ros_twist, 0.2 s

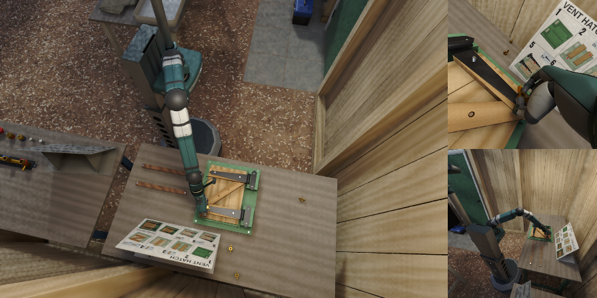R 426 -594 912, 17 6 -98, 28 -96 -1, 4, tips 18 33 106, 18 60 107, 6 45 65. Base. Camera 587 -752 2198, -13 36 -92, 95 31 -1

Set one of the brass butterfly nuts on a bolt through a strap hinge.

twist: {linear: {x: 0.000, y: 0.004, z: -0.017}, angular: {x: 0.07, y: -0.05, z: -0.04}}
gripper: {position: 0.001}
thumb: {thumb_x: 0.000, thumb_y: 0.000, thumb_z: 0.000}
index: {index_x: 0.000, index_y: 0.000, index_z: 0.000}
middle: {middle_x: 0.000, middle_y: 0.000, middle_z: 0.000}
cmd_vel: {linear: {x: 0.000, y: 0.000}, angular: {z: 0.00}}
